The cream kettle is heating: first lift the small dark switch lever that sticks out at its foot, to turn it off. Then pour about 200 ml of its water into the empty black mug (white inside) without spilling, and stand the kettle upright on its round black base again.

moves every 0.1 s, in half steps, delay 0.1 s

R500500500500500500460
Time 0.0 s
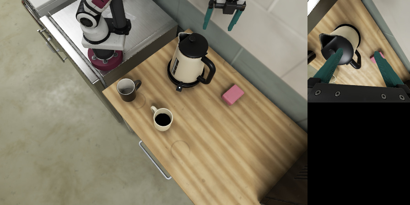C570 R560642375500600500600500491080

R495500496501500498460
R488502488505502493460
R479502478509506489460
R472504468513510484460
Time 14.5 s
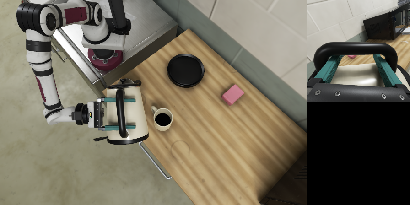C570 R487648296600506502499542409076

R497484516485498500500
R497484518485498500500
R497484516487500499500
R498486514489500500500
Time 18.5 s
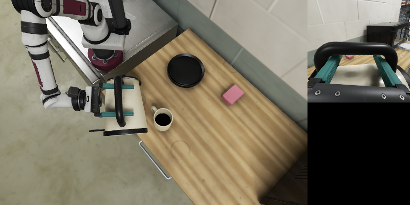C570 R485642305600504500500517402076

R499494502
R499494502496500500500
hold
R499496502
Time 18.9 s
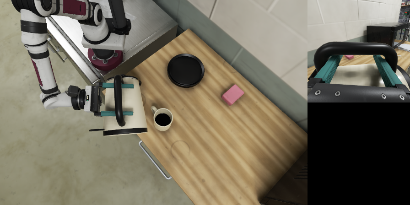C570 R485641305600504500500516401076

R499496502
hold
hold
hold
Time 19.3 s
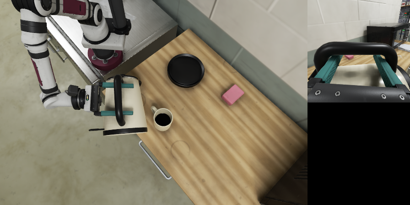C570 R485641305600504500500516401076

hold
hold
R501494503496500500500
R500494504
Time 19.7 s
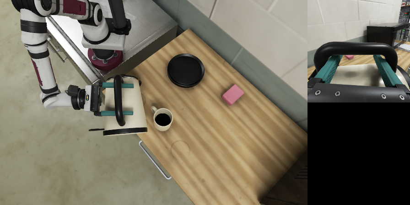C570 R485641305600504500500516401076

R498494504495500502500
hold
hold
hold
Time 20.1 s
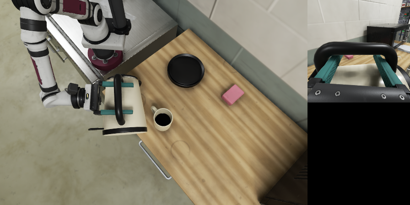C570 R485641306600504500499514401076

hold
hold
hold
R501494503
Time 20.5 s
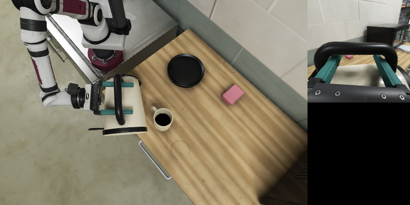C570 R485641306600504500500514401076

R500494504496500500500
R500494504
hold
R501502492504500502500
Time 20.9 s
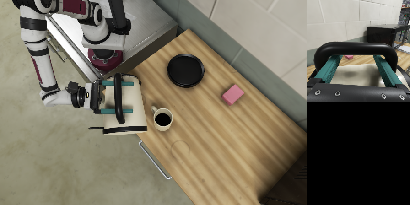C570 R485640307600504500499513401076

R502510481510500502500
R501514477514500502500
R501514477514500502500
R502516475516500503500
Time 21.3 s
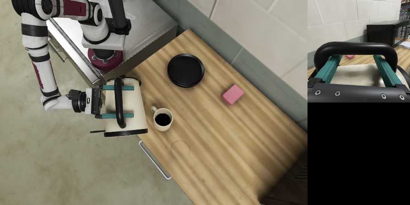C570 R486643303600504501500522402076

R502518470520500504500
R503518468523502503500
R502514470523502503500
R503508473523502503500
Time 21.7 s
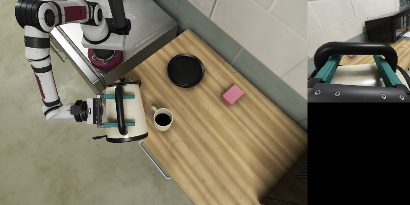C570 R486648297600506502500538407076

R505502478521500502500
R508488486520496504500
R512474497520494504500
R515470504522494505500
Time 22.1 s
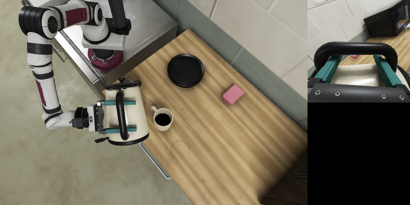C570 R488647293600508506501553415077

R515478511524492506500
R515482515523492508500
R516484518523492508500
R519486521525492508500
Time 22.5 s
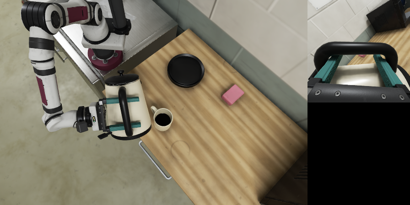C570 R491643296599510513503567426077

R522488525525490508500
R529488530526490511500
R533490534528488512500
R543496542528486512500
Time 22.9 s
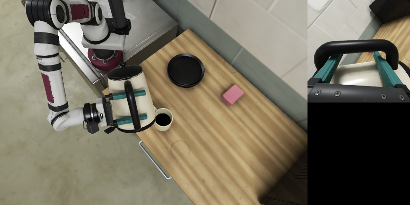C570 R497641302596514522503579439078

R553500549528486512500
R561504555526484511500
R565508556520484509500
R569514558518484508500
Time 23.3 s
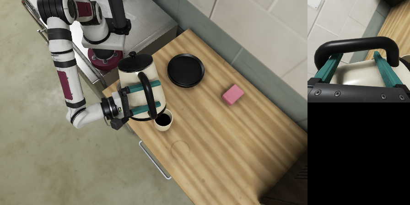C570 R508642312592515536503589455077

R570516560517486507500
R570520560516486509500
R570522560516486509500
R568524560518486510500
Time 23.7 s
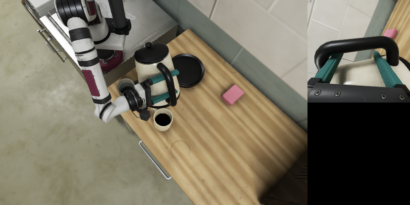C570 R524647325587515547503594465077

R568528560519486512500
R567530557520488513500
R567532557520488513500
R564532558520488515500
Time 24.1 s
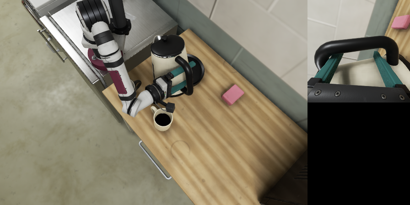C570 R538653337581514557499597477077

R562536557519488517500
R561540557521490518500
R560542554521492518500
R554542547521492518500
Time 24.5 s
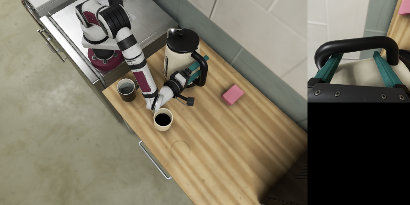C570 R552662350574514566491599489077

R544544540517492516500
R534540532514494513500
R525536522510498511500
R516528513509500510500
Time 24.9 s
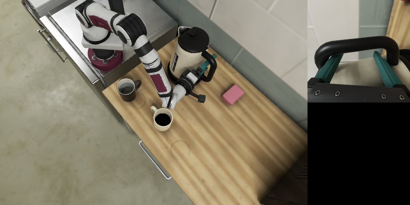C570 R561671358569512571484599498077

R509520508507500509500
R504510502
hold
R498498499503500503500
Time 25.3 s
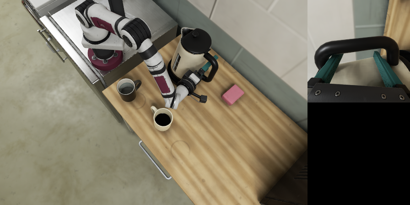C570 R563675360568513572481598500077

hold
hold
R496500498506500502500
R493504497506500501500
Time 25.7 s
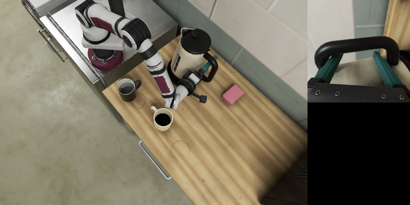C570 R563675360568513572482598500077

R493506497
R496506498
R499508502
R499510502
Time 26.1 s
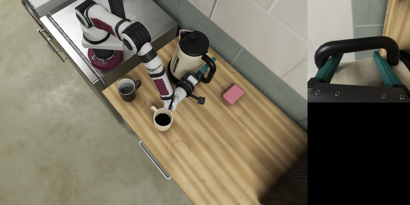C570 R561677359568511572483599501077

R500510500
R499508497
R498506499
R500506500
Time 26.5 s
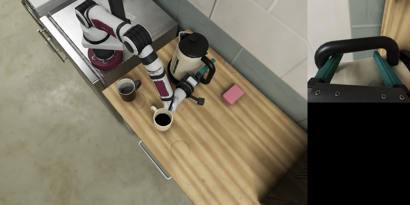C570 R561680359568511572483599501077

hold
R499502502
hold
hold
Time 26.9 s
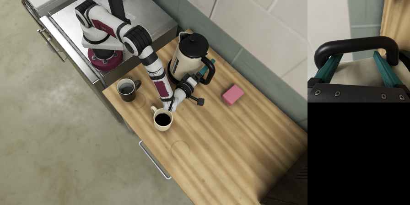C570 R562680359569511572483599501077

R499500502503500503478
R500498500
R503500499500500500500
R504502495495498496500
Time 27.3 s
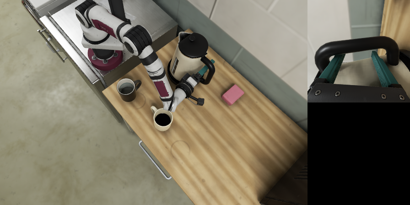C570 R562680359569511572483598502059

R505504493492498492500
R504504491491498490500
R489502480
R471498466
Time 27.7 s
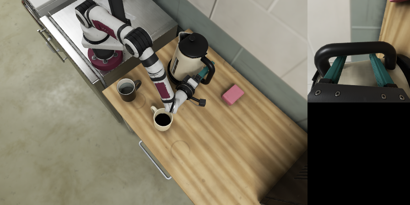C570 R562681357568511573489599496055

R459494454
R451490446497502501500
R448482443492510509500
R449472441486518518500
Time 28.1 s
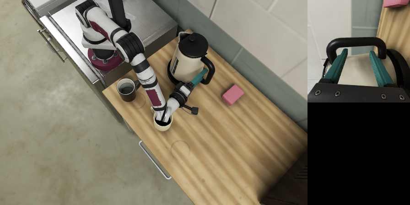C570 R553679347569512571488599495055

R458464445481526524500
R466460453477530527524
R473462462480530526500
R477468468485526524500
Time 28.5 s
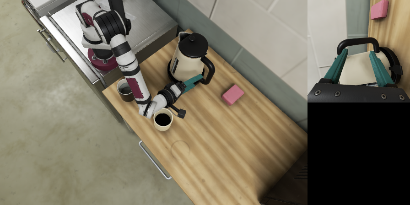C570 R545672336578534553470594485061

R483476478489520519500
R487482484492514514500
hold
hold
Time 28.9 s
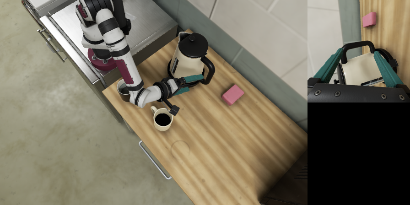C570 R541667332579546540456588484079

R500500500500500500500
hold
hold
hold
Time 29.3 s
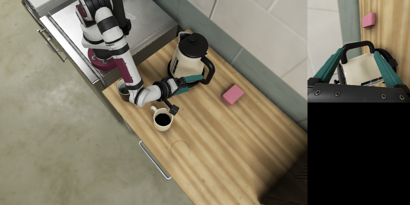C570 R541667332579547539456588484079

hold
hold
hold
hold
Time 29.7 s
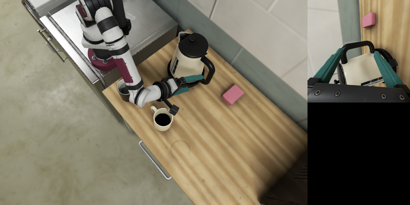C570 R541667332579547539456588484079

hold
hold
hold
hold
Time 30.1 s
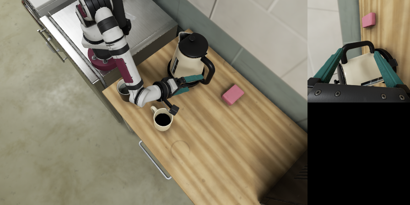C570 R541667332579547539456588484079

hold
hold
hold
hold
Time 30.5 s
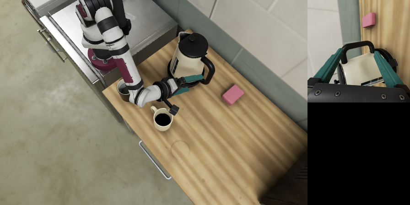C570 R541667332579547539456588484079

done
